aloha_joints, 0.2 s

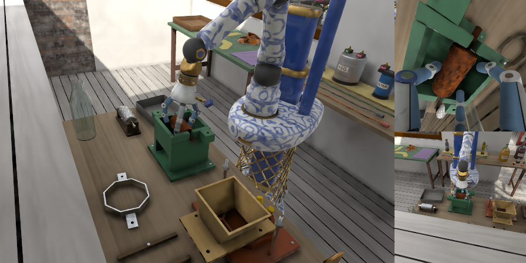R joints -24 16 -39 115 13 41 -1, 489 -89 147, 19 -7 -98, 91 -35 20, 73, tips 0 -48 147, 37 21 146, -37 21 146. Torso joints 443. Camera 1100 464 663, -66 -51 -55, -64 77 6
[-0.411, 0.276, -0.682, 2.010, 0.227, 0.723, -0.022, 0.51, 0.000, -0.048, 0.147, 0.037, 0.021, 0.146, -0.037, 0.021, 0.146, 0.443]

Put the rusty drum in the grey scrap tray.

[-0.395, 0.298, -0.673, 1.993, 0.244, 0.741, -0.037, 0.47, 0.000, -0.047, 0.146, 0.033, 0.019, 0.147, -0.033, 0.019, 0.146, 0.443]
